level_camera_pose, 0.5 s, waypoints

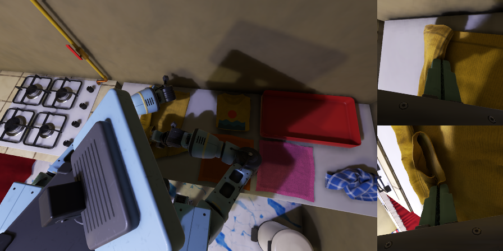R -284 861 255, -72 67 17, 65 74 -16, 2. L -293 866 537, -54 71 45, 72 67 -17, 2. Base. Camera 898, -10 93 35, 99 11 0
R429715314428567517565574484002 L427717384446571545572567483002 B500500500

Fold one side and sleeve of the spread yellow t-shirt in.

R430716313427566518565575484003 L427717384446571545572567483003
